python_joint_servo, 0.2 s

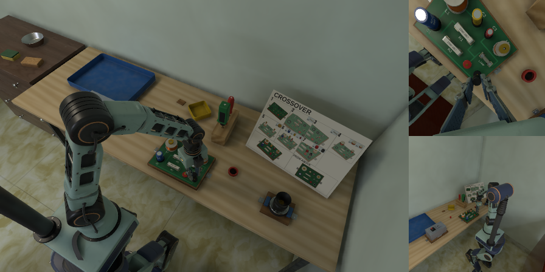R joints 39 15 9 123 -4 42 -87, 363 -197 79, -1 -1 -100, 87 -49 0, 23. Torso joints 282. Base. Camera -67 -461 1010, 54 27 -80, 46 -89 1
arm.servo_j([0.672, 0.267, 0.162, 2.140, -0.077, 0.742, -1.520])
arm.gripper.move(0.023)
torso.move(0.282)
base.move(0.000, 0.000, 0.000)

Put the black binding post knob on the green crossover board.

arm.servo_j([0.663, 0.268, 0.160, 2.151, -0.086, 0.719, -1.505])
arm.gripper.move(0.000)
